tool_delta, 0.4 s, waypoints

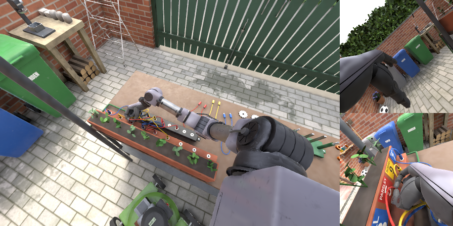R -235 697 342, -30 53 -79, -83 27 49, 0, tips 16 38 107, 21 53 110, 5 45 63, -12 43 56, -28 40 51. L -375 645 -236, -50 83 24, 66 54 -52, 96, tips 15 12 123, 26 -105 124, 5 -106 125, -16 -106 122, -40 -102 103. Base. Head -63 60. Camera 783, 0 87 50, 100 0 0

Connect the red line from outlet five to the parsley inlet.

R502498498501500501500t500510497i499491494m500500500r500500500l500499501 L499501499499501500500 B500500500 E500500
